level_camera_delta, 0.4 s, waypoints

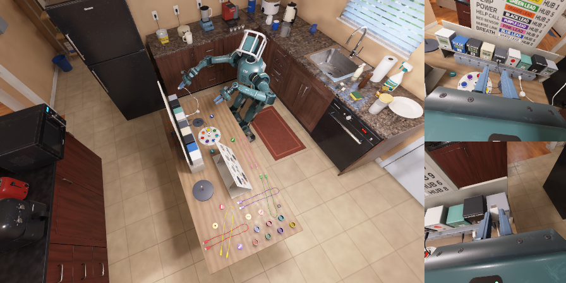R -414 1220 1424, -76 58 -30, -37 -1 93, 17. L -57 1158 1139, -83 41 -38, -42 -1 91, 27. Base. Camera 1508, -7 84 53, 100 8 0

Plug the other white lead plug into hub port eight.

R493614500507500481483 L500500500 B500500500
